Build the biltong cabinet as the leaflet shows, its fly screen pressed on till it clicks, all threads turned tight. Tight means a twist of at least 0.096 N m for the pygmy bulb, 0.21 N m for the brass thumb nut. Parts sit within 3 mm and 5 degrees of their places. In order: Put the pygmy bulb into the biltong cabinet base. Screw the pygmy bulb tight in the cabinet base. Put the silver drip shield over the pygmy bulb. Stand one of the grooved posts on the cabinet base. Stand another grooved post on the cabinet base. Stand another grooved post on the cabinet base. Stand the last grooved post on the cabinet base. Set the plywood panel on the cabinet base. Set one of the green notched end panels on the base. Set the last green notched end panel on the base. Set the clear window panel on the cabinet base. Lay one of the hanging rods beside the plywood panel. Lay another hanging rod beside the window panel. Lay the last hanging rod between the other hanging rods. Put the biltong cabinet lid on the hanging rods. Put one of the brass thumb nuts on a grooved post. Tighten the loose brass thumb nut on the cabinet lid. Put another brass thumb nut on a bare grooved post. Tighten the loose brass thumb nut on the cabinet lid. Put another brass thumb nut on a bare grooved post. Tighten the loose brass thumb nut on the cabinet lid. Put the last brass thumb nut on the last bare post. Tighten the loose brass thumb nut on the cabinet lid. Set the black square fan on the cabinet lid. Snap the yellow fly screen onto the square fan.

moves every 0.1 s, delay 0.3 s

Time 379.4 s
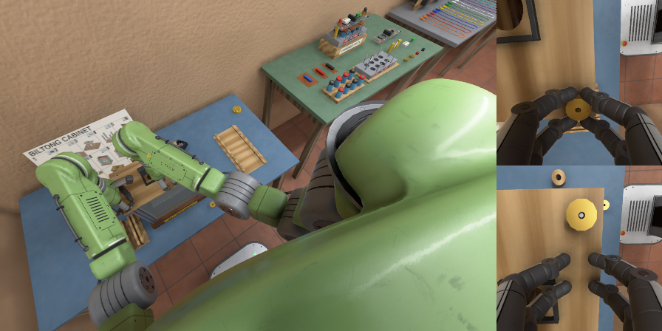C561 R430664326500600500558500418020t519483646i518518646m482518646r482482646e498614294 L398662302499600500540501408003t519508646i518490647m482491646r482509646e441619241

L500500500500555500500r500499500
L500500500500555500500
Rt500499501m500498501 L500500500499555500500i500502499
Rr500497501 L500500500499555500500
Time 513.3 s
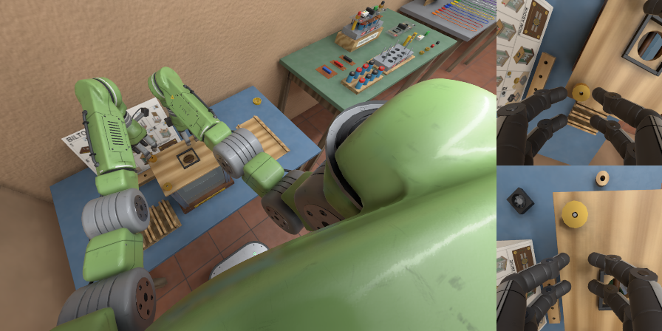C562 R445658370500600500558500418020t519482647i518518646m482518646r482482647e499600314 L411648348500600500587500451028t519522647i518478646m482478647r482521646e437602277

R501510498 L500518498
R500510499 L501515499t500494500i500505500m500505500r500496500
R501509498 L501511499
R501510498 L500507499t500494500i500505500m500505500r500496500
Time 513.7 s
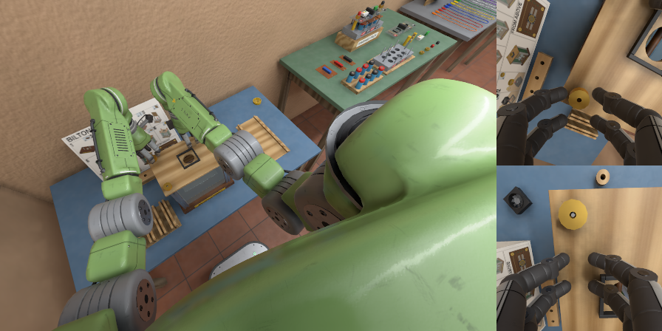C562 R445661369500600500558500418020t519482647i518518646m482518646r482482647e499602314 L411656347500600500587500451028t519522647i518478646m482478647r482521646e437607275

R501510498 Lt500494500i500505500m500505500r500496500
Ri500500501m500500501 Lt500495500i500505500m500505500r500496500
Lt500495500i500505500m500505500r500496500
Rt500498500r500498501 Li500502500m500505500r500496500
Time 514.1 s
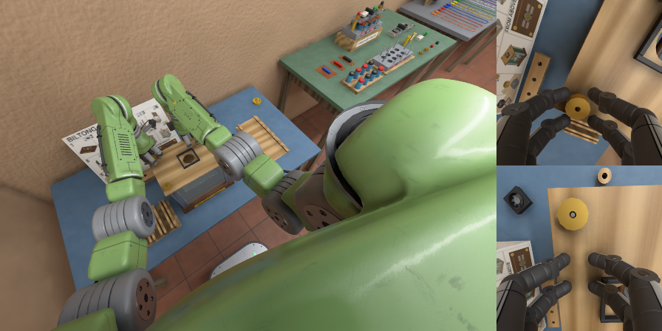C562 R444663370499600501558501418020t519483646i518518646m482518646r482483646e498603315 L411661348500600500587500451018t519516647i518483646m482483647r482518646e437609276

L500501500i500499500r500496500
Lt500497499i500504499m500503499r500498500
Rt499499501 L500500500t500494498i500510497m500506497r500495498
Rt500502500i500497500m500497500r500503500 Lt500496498i500508497m500505497r500497498
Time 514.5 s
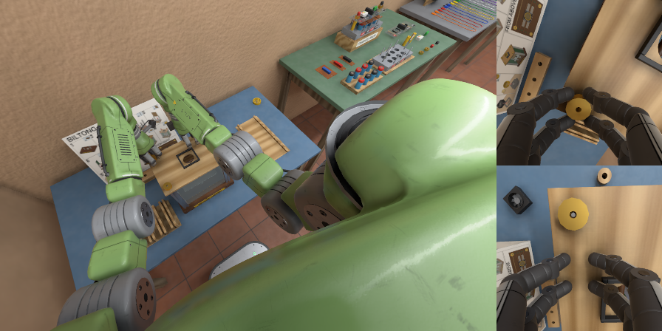C562 R444663370499600500558501418020t519483646i518518646m482518646r482483646e498602315 L410661348500600500587500451009t519511647i518486647m482488647r482514646e436609276

Rt500505499i500492498m500492498r500508498 Lt500496498i500508497m500505498r500496498
Rt500509497i500487496m500487496r500513496 Lt500496498i500508497m500505498
Rt500507498i500490497m500490497r500509497 Lt500495497i500508496m500506497r500496498
Rt500502500i500498500m500499500r500500499 Lt499493497i500510496m500507497r500493497
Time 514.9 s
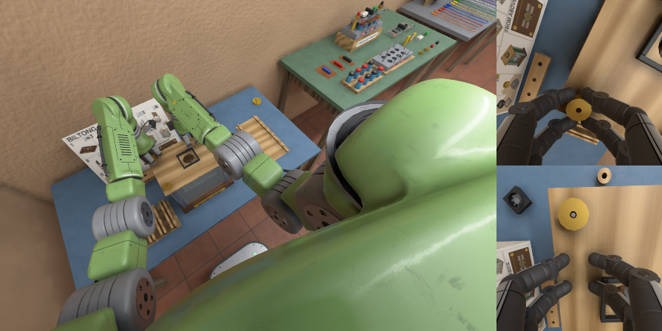C562 R444663370499600500558501418020t518482646i518518646m482518646r482484646e498602315 L411661348500600500587500451005t519509646i518488646m482491646r482510645e436609276

Rt500494503i500510503m500510503r500489503 Lt499492497i500510496m500508497r500492497
Rt500492503 L501497499501503500500t499491497i500511496m500508497r500491497
Rt500492504i500509503m500510503 L500497499500522500500t500491496m500509496
Rt500493503i500508502m500509503r500494502 L500498500500543500500i500511495m500511495r500492496
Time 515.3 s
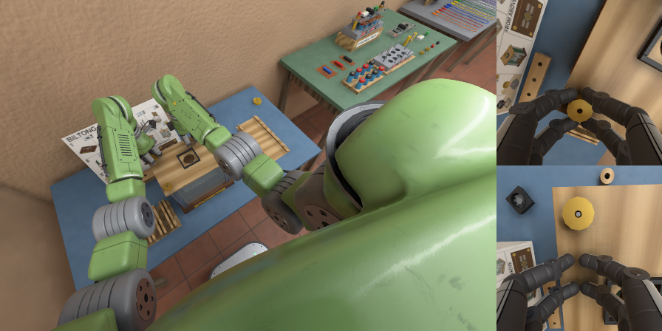C562 R444663370499600502558502418005t519487644i518508644m482509644r482491643e499603314 L411662347500600500587500451003t519509646i518490646m482493645r482509645e437609275

Rt500493503i500508503m500508503r500494502 L500498500500553500500t499495497i500511496m500510496r500493497
Rt500492503m500508503r500494502 L500498500500554500500t499497498i500508497m500507497r500495498
Ri500508503m500509503 L500498500500555500500t499499499i500506498m500504498r500498499
Rt500492503m500509503r500494502 L501498500500555500500t499499499i500503499m500502499r500499500
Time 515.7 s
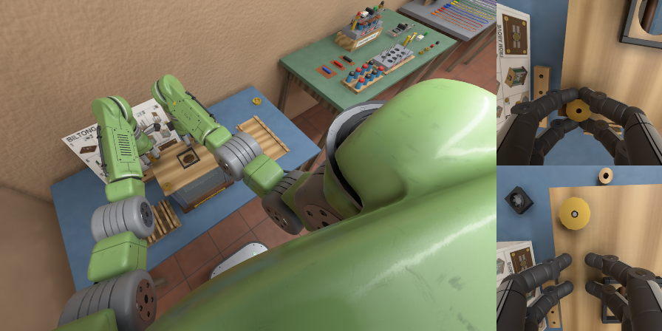C562 R444663370499600501558502418014t519485646i518515645m482515645r482485645e499603314 L411662347500600500560500420000t519505645i518492645m482494645r482507644e437608275

Rt500491503i500508503m500509503r500494502 L500498499500555500500t499500500i500502500m500501500r500500501
Ri500509503m500509503r500495502 L500498499500555500500
Rm500509503r500495502 L500498499500555500500i500503499
Ri500509503m500509503 L501499500500555500500i500502499m500501500r500501500
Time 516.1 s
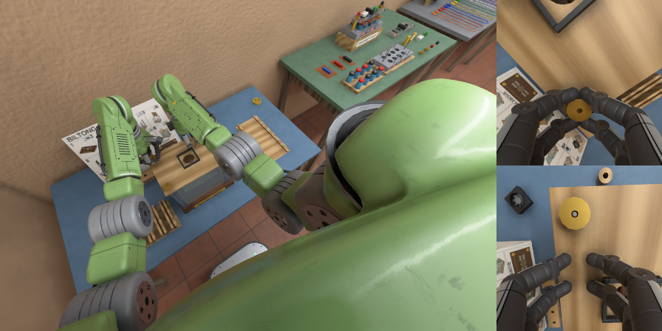C562 R444663370499600501558501418016t519484646i518516646m482516646r482483646e499603315 L411661348500600500483500401000t519507646i518492646m482494645r482508645e437606275

Rt499492502r500496502 L501499500500554500500
L500499499500555500500t499500500i500501499m500499500r500501500
Ri500509503m500509503 L500499499500555500500t500501500r500501500
Rt500495502 L500499499500555500500
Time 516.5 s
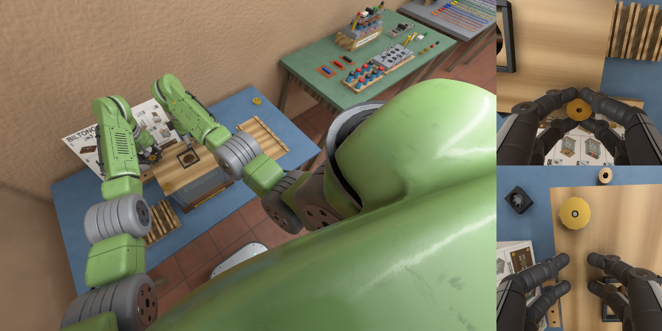C562 R444663370499600501558501418020t519481647i518517646m482517646r482481647e499602315 L411661348500600500417500444001t519508646i518491646m482494646r482509646e437604275

L500499500500555501500i500501500
Rt500497502 L500499499500555501500t499500500i500502500
Rt500497501 L500499499500555500500t499497499i500505498m500503498r500497499
Rr500497501 L500499500500555500500i500506497m500504498r500496498
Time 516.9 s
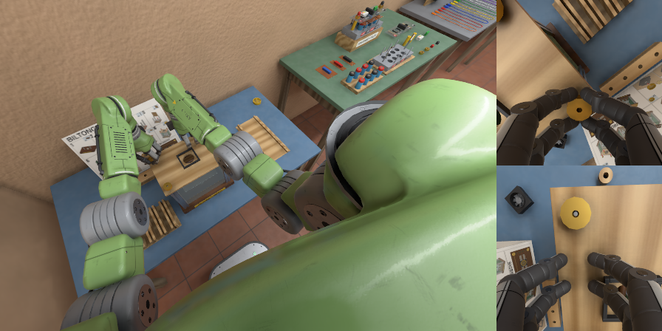C562 R444662370499600501558501418023t518479647i518518647m482518647r482481647e498602315 L411661348500600500402500521002t519508646i518490646m482493646r482510646e437601275

Rt501498500i500508502 L500499500500555500500i500505498r500496499
L500499500500555500500t500498499m500502499r500498499
Rt501499500r500498501 L500499500500555500500i500503499e499496501
L500499499500551500500t500499500m500501500r500499500e500502501
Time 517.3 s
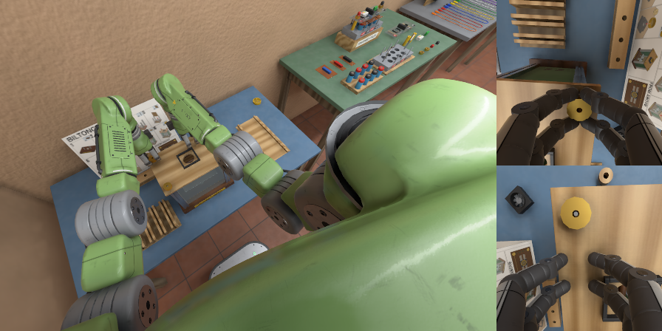C562 R444662371499600501558501418023t518480648i518518647m482518647r482481647e498602315 L411661348500600500447500585000t519508646i518491646m482493645r482509645e437598275

Rt500501500 L500499499500533500500i500502499
Ri500508502m500507502r500498500
Rt500502500 Lt499500500r500499500
Li500501500m500499500r500500499
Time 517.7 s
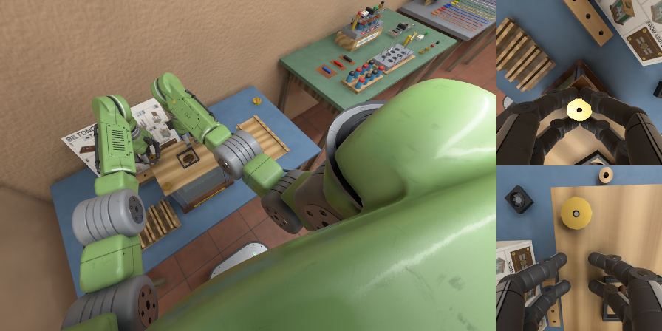C562 R444662371499600501558501418024t519479647i518518647m482519647r482481647e498602315 L411660348500600500519500598001t519508646i518491646m482493646r482509646e437596275

Rt499503500i500507502r500499500 L500499500500503500500r500501500
Rt499503499 L500499500500520500500
Rm500506502r500501500e500503500 L500499500500537500500i500501500e500499501
Rt500502499 L500499499500546500500t500501500m500499500
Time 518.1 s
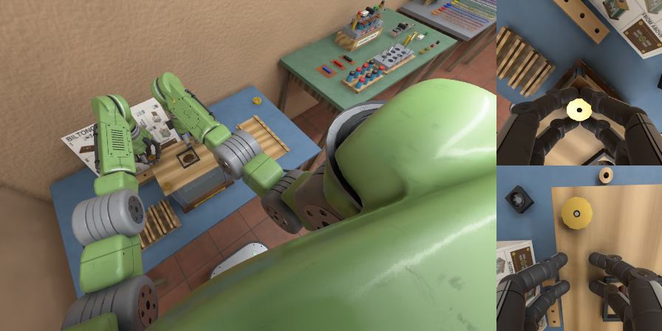C562 R444662371499600501558501418024t519480647i518519647m482519647r482480647e498602315 L411660348500600500524500597002t519508646i518491646m482493646r482510646e437596275

Rm500506502r500502500 L500499499500548500500
Ri500506502 L500499500500548500500i500500499
Rt500499500r500503500 L501500500500548500500
Rm500505502 L501499500500548500500t500499500i500502499m500501500r500499500
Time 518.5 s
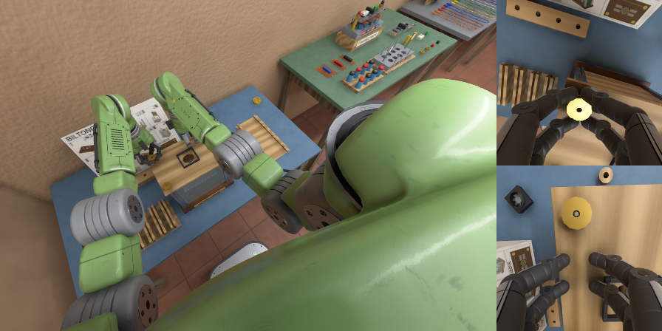C562 R444662371499600501558501418020t518482646i518519647m482519647r482480647e498601315 L411660347500600500570500571002t519509646i518491647m482492646r482510646e437596275

L500500499500545500500t500498499i500503499m500502499r500498499
Rr500503499 L500503499500529500500t500501500i500501500m500499500r500500499
L501505499500511500500t499506500i500495500m500493500r500505500
Rr500503500 Lt499509500i500492500m500489501r500508501
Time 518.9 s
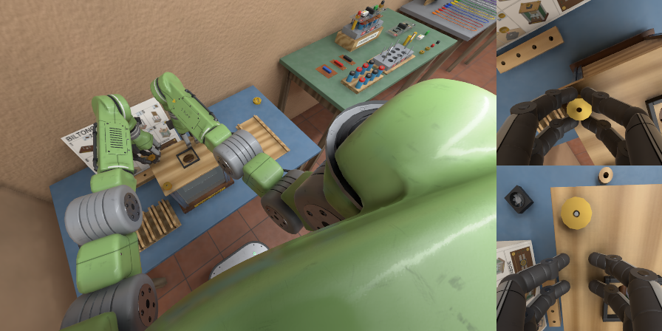C562 R444662371499600501558501418021t518482646i518519647m482519647r482481647e498601315 L411660348500600500600500509002t519508646i518490646m482492646r482510646e437593275

Rr500501500 L500501499500496500500t499509501i500491501m500489502
Rt500501500r500499500 L500498500500477500500t500506501i500493501
L500499500500456500500t500502500i500497500m500497500
L501500499500446500500
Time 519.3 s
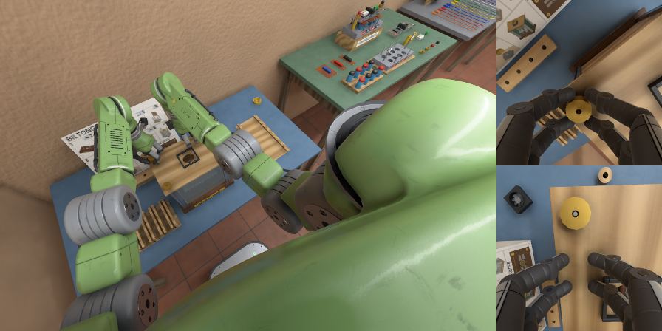C562 R444662371499600500558501418021t518481646i518518646m482518646r482483646e498601315 L411661348500600500600500492014t518515646i518486646m482486646r482515646e437592275

L500500499500444500500i500501500
L500500500500444500500
Ri500507503 L500500500500444500500
L501500500500444500500m500501500
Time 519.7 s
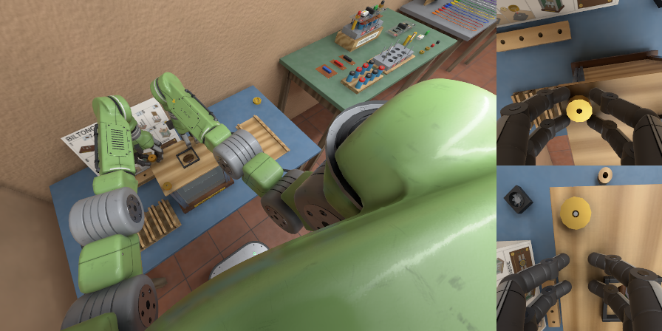C562 R444662370499600500558501418020t518482646i518518646m482518646r482482646e498601315 L411661348500600500585500552021t518518646i518481646m482482646r482518646e437595275

L501500499500444500500
L500499500500444500500
Rt501500501m500506503 L500500500500444500500
L500500500500444500500
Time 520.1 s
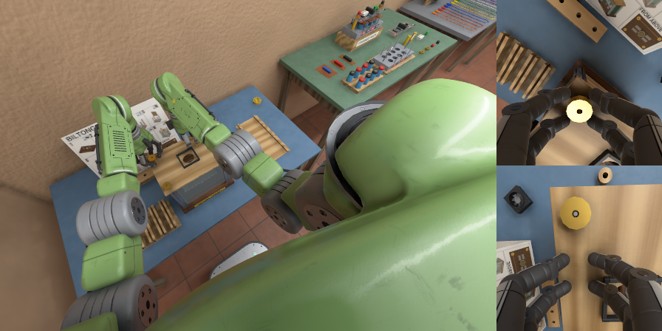C562 R444662370499600500558501418020t518482646i518518646m482518646r482482646e498601315 L411661348500600500520500598020t518518646i518482647m482482646r482518646e437599275

L501500499500444500500
L500500499500444500500
L500500500500444500500
Rt500499500 L500500500500444500500
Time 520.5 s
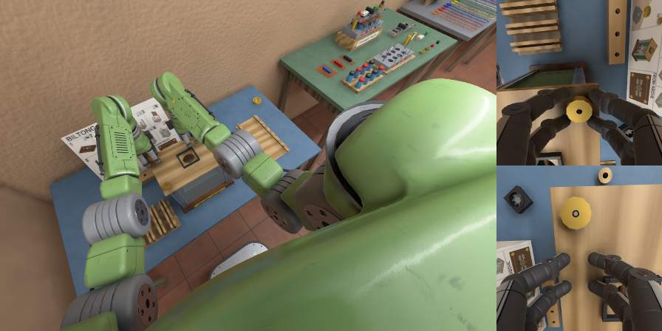C562 R444662371499600500558501418020t519483647i518518647m482518647r482482646e498601315 L411661348500600500442500581020t518518646i518482647m482482646r482518646e437603275

L500499500500444500500
L500500500500444500500
L501500500500444500500
Rt500499500 L501500500500444500500
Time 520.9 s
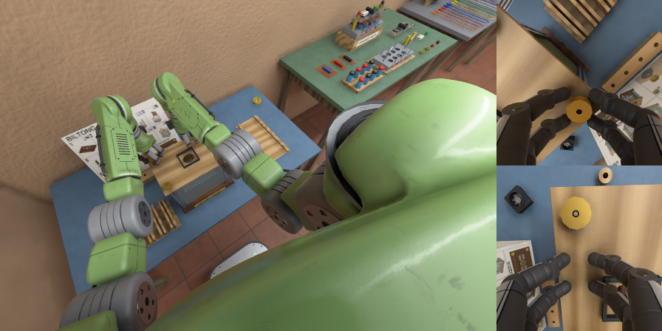C562 R444662371499600500558501418020t519483647i518518647m482518647r482482646e498601315 L411661348500600500401500512020t518518646i518482647m482482646r482518646e437606275

L500499500500444500500
L500500499500444500500
L500500499500444500500
L500500500500445500500
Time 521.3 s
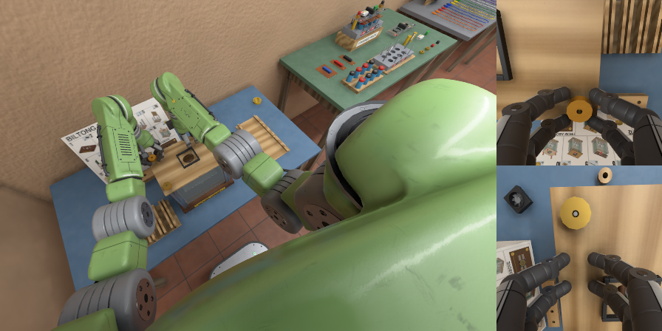C562 R444662371499600500558501418020t519482647i518518647m482518647r482482646e498601315 L411661348500600500424500435020t518518646i518482647m482482646r482518646e437609276

L500500500501445500500
Rt499500499 L500500499501444500500
Ri500508502 L500499499500444500500
L500499500500444499500
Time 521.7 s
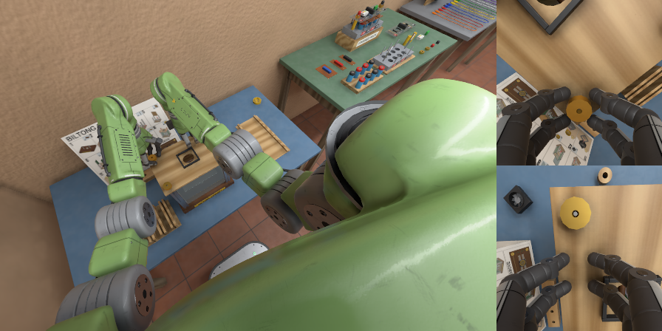C562 R444662370499600500558501418020t519482647i518518647m482518647r482482646e498601315 L411661348500600500495500400020t518518646i518482647m482482646r482518646e437611276

Rt500500501 L501500500500448499500t500498500i500503500m500502500r500498500
L500501500500467500500t500496500i500505500m500504500r500496500
L500501500500487501500i500505500m500504500r500496500
Ri500508503 L500502499t500496500i500505499m500504500r500496500
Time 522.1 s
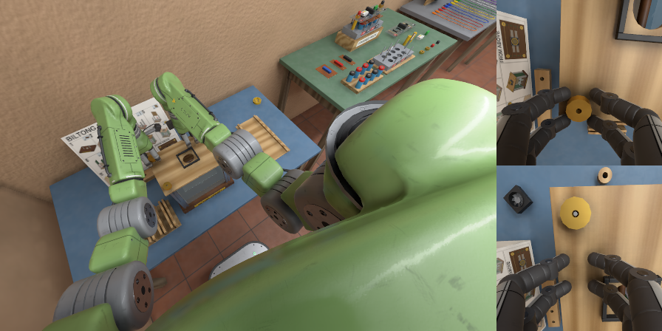C562 R444662370499600500558500418020t518482646i518518646m482518647r482482646e498601315 L411661348500600500569500428020t518518646i518482647m482482646r482518646e437613276

L500503499t500496500i500504499m500504500r500496500
Rt501500500m500506502 L500503499t500496500i500503500m500504500r500496500
L501503500t500499500i500503499m500502499r500497499
Lt500495498i500510496m500508496r500491496
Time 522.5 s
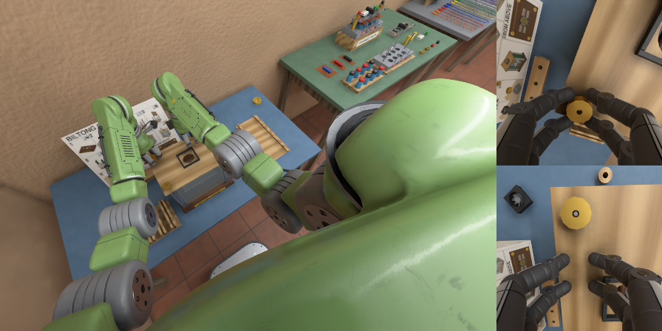C562 R444662370499600500558501418020t518482647i518518647m482518647r482482646e498601315 L411662348500600500583500443010t518513646i518488646m482487646r482513646e437613276

Rm500507502 L501504499t500491495i500517492m500515492r500484492
L500503499t500490495i500518492m500516493r500483492
Lt500491496m500516493r500485493
L500501499500504500500m500514494r500488495
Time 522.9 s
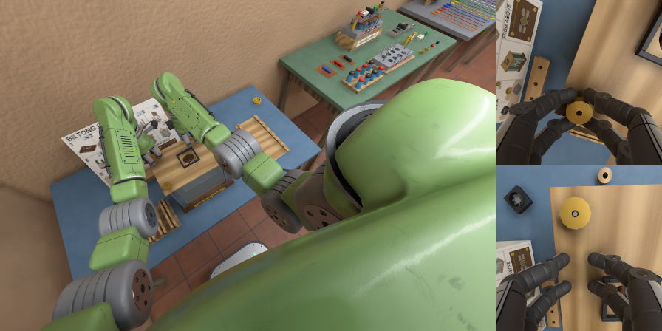C562 R444662371499600500558501418020t519482647i518518647m482518647r482482646e498601315 L411662348500600500582501443003t518510645i518491645m482491645r482510645e437614277

L501501499500523500500
L501501499500544500500r500487495
L501501499499554500500t500492497i500515493m500513494r500486494
Rt499499499 L501501499499556500500
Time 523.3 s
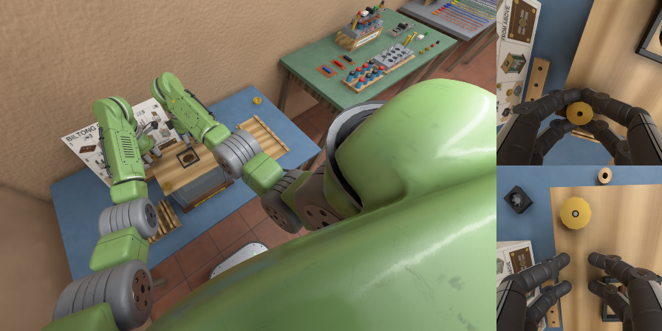C562 R444662370500600500558501418020t519482647i518518647m482518646r482482646e498601315 L411662348500600501579501439000t519508644i518494644m482494644r482507644e437614276

L501501499500556500500
Rt499500500 L501501499500556500500t499492497i500516493m500513494r500486493
Rt500500501 L500501499499556500500
L500501499499557500500t499493497i500515494
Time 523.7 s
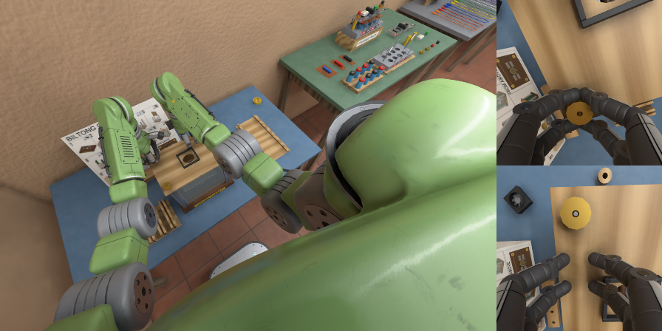C562 R444662370500600500558500418021t518482646i518518647m482518646r482482646e498601315 L411662348500600500513500401000t519506644i518494644m482495644r482506644e437613276

L500502499500557500500t499494498i500512495m500511495r500488495
L500502499500556501500t499496499i500509496m500508497r500491497
L500502499500556501500t499498499i500507497m500505498r500493497
L500502499500556500500t499499500i500505499m500502499r500495499
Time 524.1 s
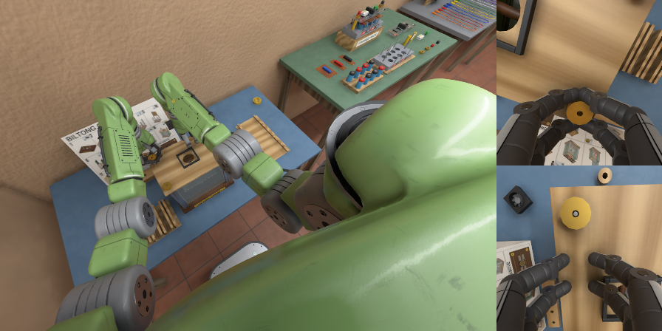C562 R444662370500600500558500418021t518482647i518518647m482518646r482482646e498601315 L411662348500600500436500423000t519505644i518494645m482496644r482506644e437611276

L500502499500556500500t499500500i500503499m500501499r500497499
L499502499500556501500t499501500i500502499m500499500r500498499
Rt501501500 L500503499500557501500t499501500i500501499r500499499
L500503499500556500500i500501500m500499500r500499500
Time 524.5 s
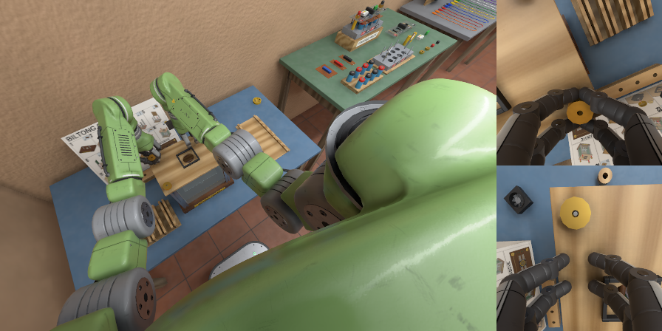C562 R444662371500600501558501418021t518482647i518518647m482518646r482482646e498601315 L411662348500600500400500494000t519506645i518493645m482495645r482507645e437609276

L500502499500556500500i500502500m500501500
L500502499500557500500t499497499i500507498m500505498r500494498
L500503500500557500500r500493498e500491501
L500502500500556500500m500504498r500494498
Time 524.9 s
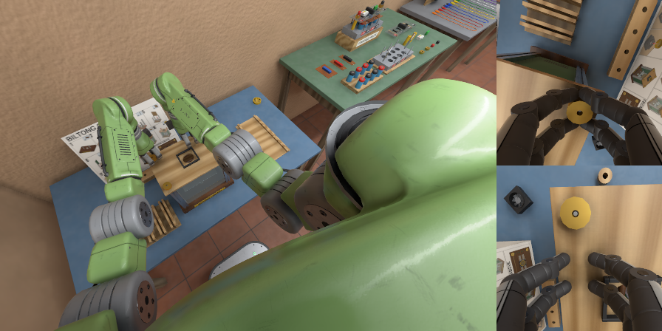C562 R444662371500600501558501418020t519482647i518518647m482518646r482482646e498601315 L411662348500600500428500569000t519507645i518492645m482494645r482508645e437607275

Rt500499500m500507503 L500502500500556500500t499499500i500504499m500502499r500496499
L500502499500557500500t499500500i500503499m500501499r500498499
L500502500500557500500t499501500i500502500m500499500r500499500
Rt499499500 L500503500500556500500i500501500
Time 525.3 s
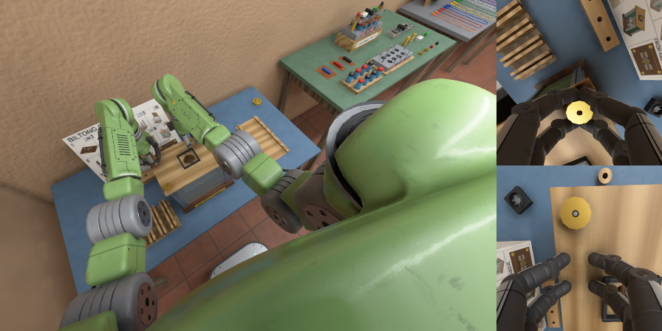C562 R444663371500600501558501418020t519483647i518518647m482518646r482482646e498602315 L411664348500600500501500600000t519506645i518492645m482495645r482507645e437605275

L500503500500556500500r500500501
L500503499500557500500
L500503500500556500500i500503499m500501499r500498499
Rt500501500 L500503500500552500500t500499500i500504499m500502499r500497499
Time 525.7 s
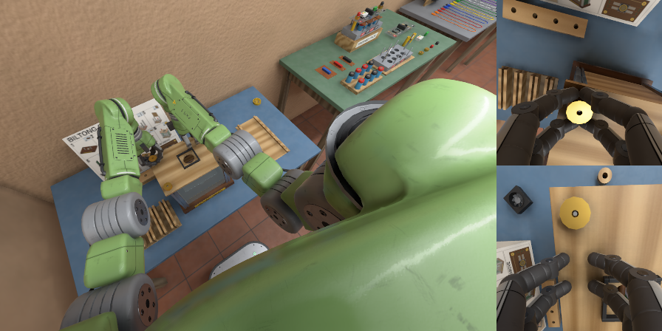C562 R444663371500600500558501418020t518482647i518518647m482518647r482482646e498602316 L411663348500600500574500567000t519507645i518492646m482493645r482507645e437602275

L500501499500534500500t500502500i500501499m500499500r500500499
L500499499t499507501i500495501m500493501r500506501
L501498500t499510501i500491501m500489501r500510501
L501496500500496500500t499510501i500490501m500489501r500510501
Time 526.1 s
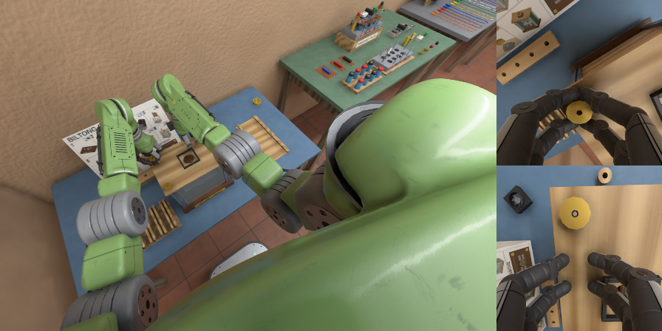C562 R444663371500600500558501418020t518482647i518518647m482518647r482482646e498602316 L411663348500600500600500497000t519507645i518492646m482494645r482507645e437599275

L500497500500477500500t500506501i500492501m500492501r500507501
L500498500500457500500t500502500i500497500m500497500
L500499500500447500500m500499500r500501500
L500500500500444500500i500501500
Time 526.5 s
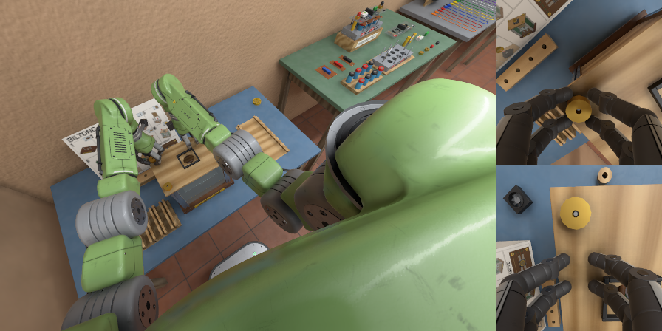C562 R444663370500600500558500418020t518482647i518518647m482518647r482482646e498602315 L411663348500600500600500498019t518518646i518483646m482483646r482517646e437599275

L500500500500444500500
L500500500500444500500
L501500499500444500500
L501500499500444500500
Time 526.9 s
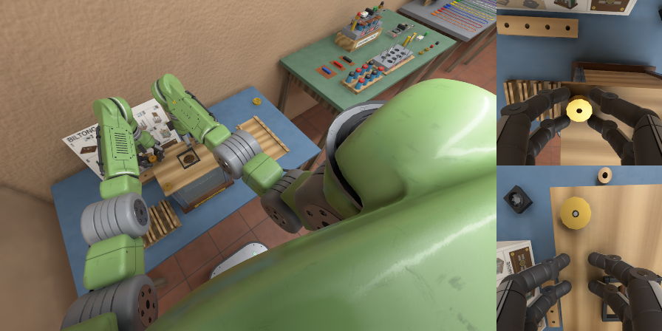C562 R444663371500600500558500418020t518482647i518518647m482518647r482482646e498602315 L411662348500600500573500568021t518518646i518482647m482482646r482518646e437602275

L500500500500444500500
L500500500500444500500
L500500500500444500500
Rm500507502 L500500500500444500500
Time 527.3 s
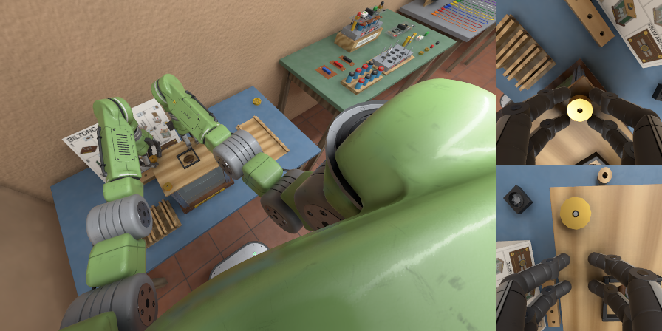C562 R444663371500600500558500418020t518482647i518518647m482518647r482482646e498602315 L411662348500600500500500600020t518518646i518482647m482482646r482518646e437605275

L500499500500444500500
L500500500500444500500
L501500500500444500500
L501500499500444500500
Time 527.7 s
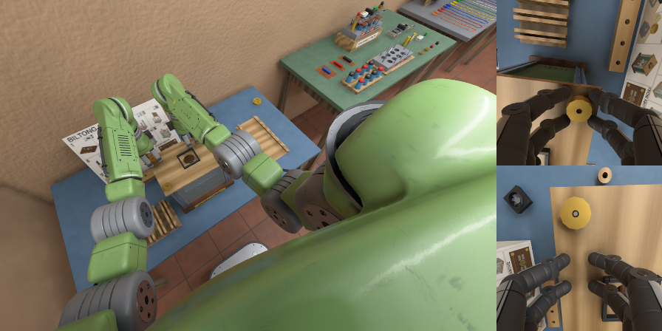C562 R444663370500600500558500418020t518482647i518518647m482518647r482482646e498602315 L411662348500600500426500567020t518518646i518482647m482482646r482518646e437608275

L500500499500444500500
L500500500500444499500
L500499500500444500500
L500500500500444500500
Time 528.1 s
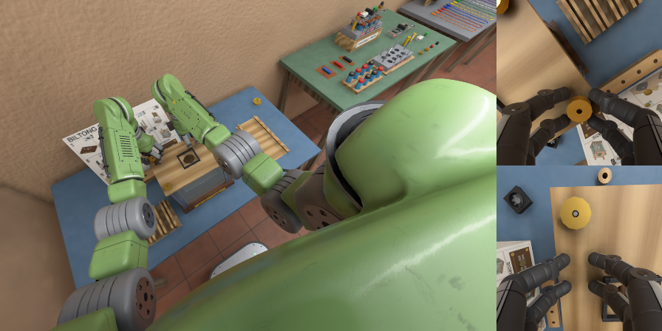C562 R444663370500600500558500418020t518482647i518518647m482518646r482482646e498602315 L411662348500600500400500492020t518518646i518482647m482482646r482518646e437610275

L501500500500444500500
L500500500500444500500
L501500499500444500500
L500500499501444500500
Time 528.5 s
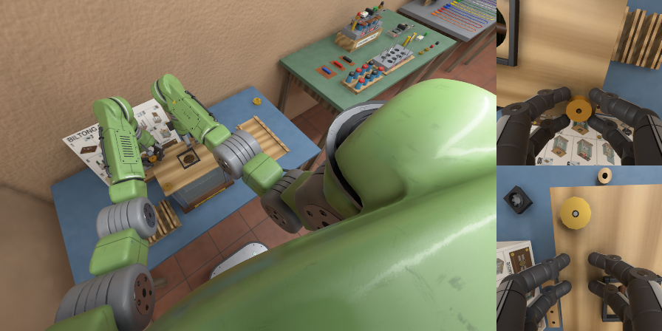C562 R444663371500600500558500418020t518482647i518518647m482518646r482482646e498602315 L411662348500600500438500421020t518518646i518482647m482482646r482518646e437612276

L500499500501444500500
L500499500500444500500
Rm500506503 L501500500500444500500
L501500500500448500500t500498500i500503500m500502500r500498500
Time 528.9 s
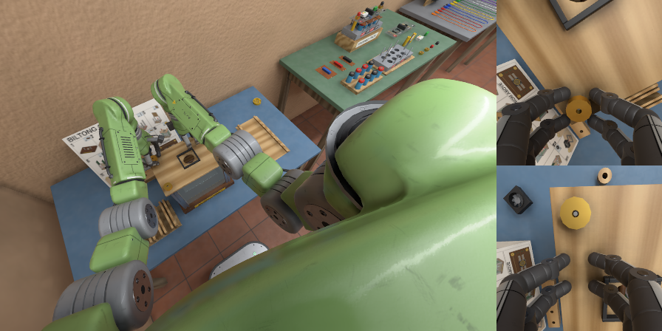C562 R444663370500600500558500418020t518482647i518518647m482518646r482482646e498602315 L411662348500600501516501401020t518518646i518482647m482482646r482518646e437614276

L500500499500467500500t500496500i500505500m500504500r500495500
L500501499i500505500
L500503499t500496500i500505500m500504500r500495500
L500503500500500500500t500496500i500504500m500504500r500495500
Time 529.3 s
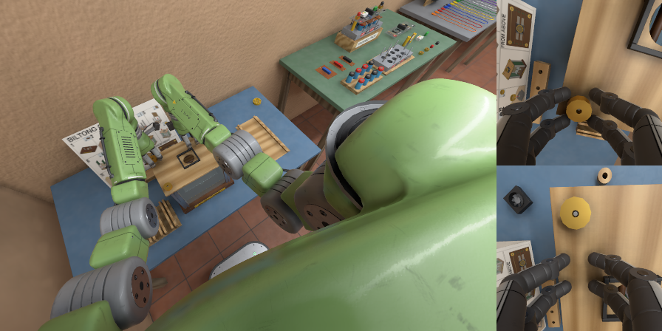C562 R444663370500600500558500418020t518482647i518518647m482518647r482482646e498602315 L411662348500600500580500440018t518517646i518483647m482482646r482517646e437615276

L500503500t500496500i500501500m500504500
L501504499t500501500i500502499m500501500r500499499
Lt500496498i500509496m500506497r500492496
Lt500491496i500516493m500513494r500485493
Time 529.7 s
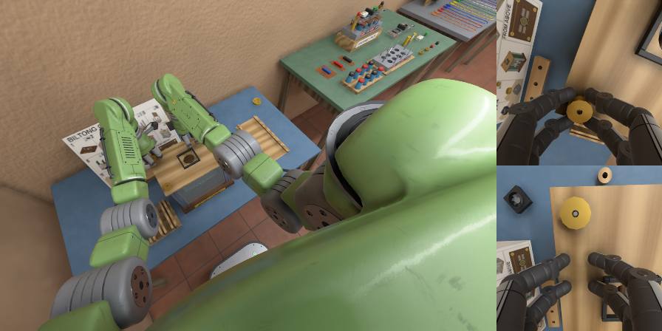C562 R444663371500600500558500418020t518482647i518518647m482518647r482482646e498602315 L411663348500600500582500443008t518512646i518488647m482487646r482512647e437615276

Lt500488495i500520491m500516492r500481492
Rm500507502 Lr500484493
L500502500500504500500t500491496i500515493m500514494
L500501500500523500500
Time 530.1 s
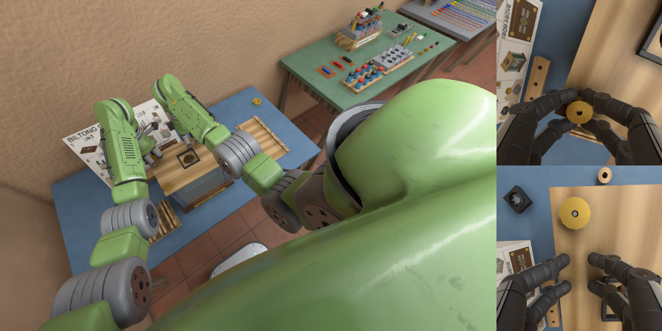C562 R444663371499600500558500418019t518482647i518518647m482518647r482482646e498602315 L411664348500600500582500443001t518509645i518492645m482492644r482507644e437615276

Ri500509502 L500501499500544500500
L500501499500554500500i500516493r500485493
L501501499499556500500
Rt501499500 L501501499499556501500
